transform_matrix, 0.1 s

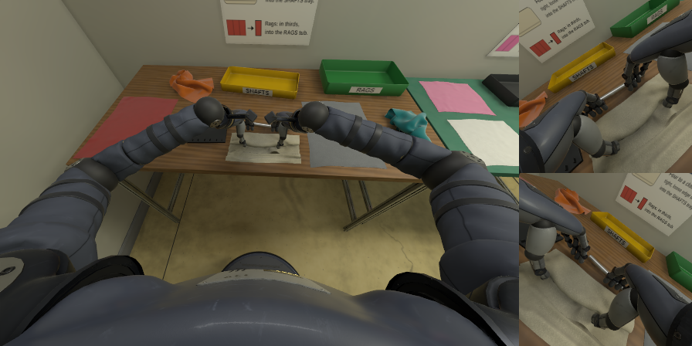R 571 -36 882, 3 20 -98, 98 20 7, 64, tips 15 8 125, 21 86 126, 4 86 126, -13 87 122, -28 87 110. L 573 72 882, 2 -20 -98, -98 21 -6, 64, tips 15 -7 124, 21 -86 125, 4 -86 125, -13 -87 122, -28 -89 109. Base. Head 3 58. Camera 119 4 1351, 53 3 -85, 5 -100 0
right matrix: -0.214 0.976 0.025 0.571 0.958 0.205 0.202 -0.036 0.192 0.068 -0.979 0.882; gripper: 0.064; thumb: 0.015 0.008 0.125; index: 0.021 0.086 0.126; middle: 0.004 0.086 0.126; ring: -0.013 0.087 0.122; little: -0.028 0.087 0.110
left matrix: -0.216 -0.976 0.018 0.573 -0.957 0.207 -0.204 0.072 0.196 -0.061 -0.979 0.882; gripper: 0.064; thumb: 0.015 -0.007 0.124; index: 0.021 -0.086 0.125; middle: 0.004 -0.086 0.125; ring: -0.013 -0.087 0.122; little: -0.028 -0.089 0.109
base: 0.000 0.000 0.000
head: 0.052 1.013

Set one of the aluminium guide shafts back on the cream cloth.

right matrix: -0.215 0.976 0.026 0.570 0.958 0.205 0.202 -0.036 0.192 0.068 -0.979 0.889; gripper: 0.068; thumb: 0.015 0.006 0.125; index: 0.021 0.088 0.126; middle: 0.004 0.088 0.126; ring: -0.013 0.088 0.122; little: -0.028 0.091 0.109
left matrix: -0.215 -0.976 0.018 0.572 -0.957 0.207 -0.204 0.072 0.196 -0.061 -0.979 0.890; gripper: 0.068; thumb: 0.015 -0.005 0.124; index: 0.021 -0.088 0.125; middle: 0.004 -0.088 0.125; ring: -0.013 -0.089 0.122; little: -0.027 -0.091 0.109
